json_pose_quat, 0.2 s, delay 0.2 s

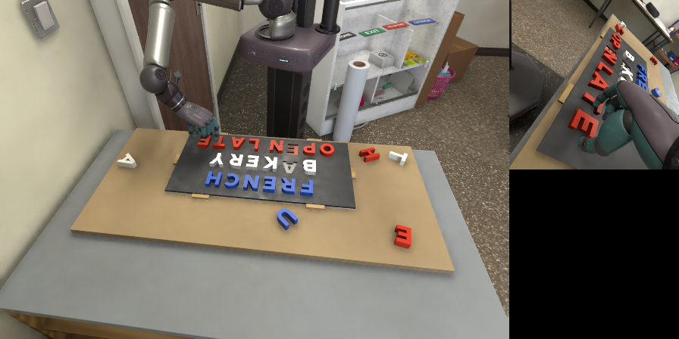R 451 -49 59, 0 0 -100, -38 92 0, 38, tips 15 10 124, 15 83 126, 7 43 71, -10 41 61, -22 40 56. Base. Camera 1029 491 682, -60 -36 -71, -50 86 -2
{"arm": {"position": [0.451, -0.049, 0.059], "rotation": [0.002, 0.196, -0.981, -0.002], "gripper": 0.038, "thumb": [0.015, 0.010, 0.124], "index": [0.015, 0.083, 0.126], "middle": [0.007, 0.043, 0.071], "ring": [-0.010, 0.041, 0.061], "little": [-0.022, 0.040, 0.056]}, "base": [0.000, 0.000, 0.000]}

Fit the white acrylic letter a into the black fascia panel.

{"arm": {"position": [0.511, -0.097, 0.074], "rotation": [0.002, 0.132, -0.991, -0.002], "gripper": 0.037, "thumb": [0.015, 0.011, 0.124], "middle": [0.006, 0.044, 0.074], "ring": [-0.010, 0.041, 0.064], "little": [-0.022, 0.040, 0.058]}}
